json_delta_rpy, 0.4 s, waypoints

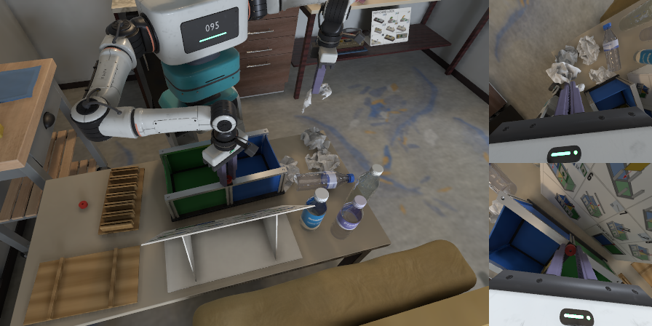R 471 -168 922, 0 -1 -100, 18 -98 1, 27. L 398 251 1038, 0 -1 -100, 76 -65 0, 2. Base. Camera 892 -409 1616, -50 36 -79, 58 82 1

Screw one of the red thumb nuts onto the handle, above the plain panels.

{"right": {"position": {"x": -0.6, "y": 0.8, "z": -1.9}, "rotation": {"roll": 0.0, "pitch": -0.1, "yaw": -16.9}, "grip": 0.00}, "left": {"position": {"x": -0.1, "y": 0.0, "z": 0.1}, "grip": 0.00}, "base": {"forward": 0.1, "left": 0.0, "turn_left": 0.0}}
